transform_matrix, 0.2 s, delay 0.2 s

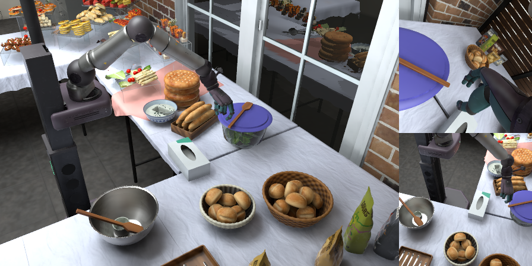R 593 -303 250, -5 0 -100, 40 -92 -3, 43, tips 15 18 124, 24 76 126, 6 76 125, -10 40 66, -22 39 60. Camera -225 -1435 1128, 43 70 -58, 85 -52 0
matrix: 0.916 0.398 -0.054 0.593 0.399 -0.917 0.004 -0.303 -0.048 -0.025 -0.999 0.250; gripper: 0.043; thumb: 0.015 0.018 0.124; index: 0.024 0.076 0.126; middle: 0.006 0.076 0.125; ring: -0.010 0.040 0.066; little: -0.022 0.039 0.060

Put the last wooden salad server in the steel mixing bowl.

matrix: 0.873 0.488 -0.002 0.697 0.488 -0.873 0.004 -0.265 0.000 -0.004 -1.000 0.240; thumb: 0.015 0.017 0.124; little: -0.021 0.039 0.060
